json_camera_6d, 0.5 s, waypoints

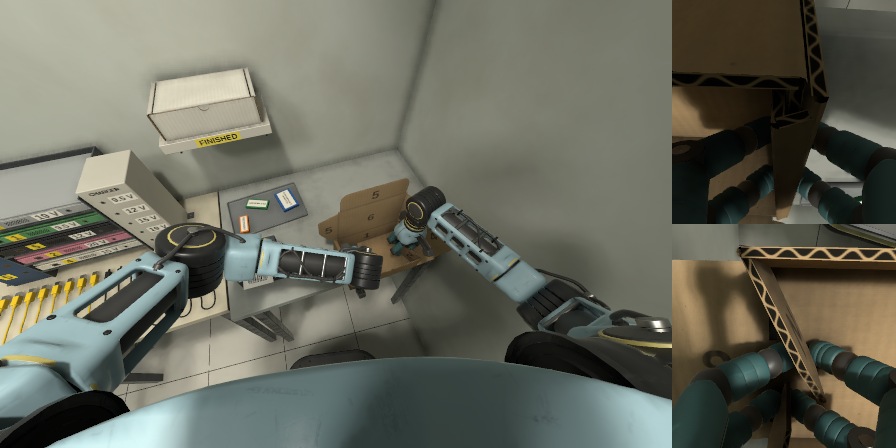R 206 69 747, -1 52 85, -93 32 -21, 0, tips 21 6 125, 19 22 127, -19 7 128, -19 -9 128. L 13 97 698, -20 2 98, -93 31 -20, 5, tips 19 12 128, 19 -10 128, -19 -10 128, -19 11 128. Base. Head -7 57. Camera 1481, 0 -54 -84
{"right": {"position": [0.206, 0.069, 0.747], "rotation": [0.380, 0.791, -0.481, -0.925, 0.317, -0.209], "gripper": 0.000, "thumb": [0.021, 0.006, 0.125], "index": [0.019, 0.022, 0.127], "middle": [-0.019, 0.007, 0.128], "ring": [-0.019, -0.009, 0.128]}, "left": {"position": [0.013, 0.097, 0.698], "rotation": [0.308, 0.950, 0.042, -0.929, 0.310, -0.202], "gripper": 0.005, "thumb": [0.019, 0.012, 0.128], "index": [0.019, -0.010, 0.128], "middle": [-0.019, -0.010, 0.128], "ring": [-0.019, 0.011, 0.128]}, "base": [0.000, 0.000, 0.000], "head": [-0.117, 1.001]}

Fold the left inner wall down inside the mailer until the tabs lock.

{"right": {"position": [0.207, 0.076, 0.755], "rotation": [0.380, 0.788, -0.484, -0.925, 0.321, -0.203], "gripper": 0.000, "thumb": [0.022, 0.010, 0.123], "index": [0.019, 0.018, 0.127], "middle": [-0.019, 0.004, 0.127], "ring": [-0.019, -0.005, 0.127]}, "left": {"position": [0.012, 0.097, 0.707], "rotation": [0.230, 0.907, 0.351, -0.928, 0.313, -0.200], "gripper": 0.007, "thumb": [0.019, 0.013, 0.128], "index": [0.019, -0.011, 0.128], "middle": [-0.019, -0.007, 0.126], "ring": [-0.019, 0.009, 0.127]}, "base": [0.000, 0.000, 0.000], "head": [-0.117, 1.001]}
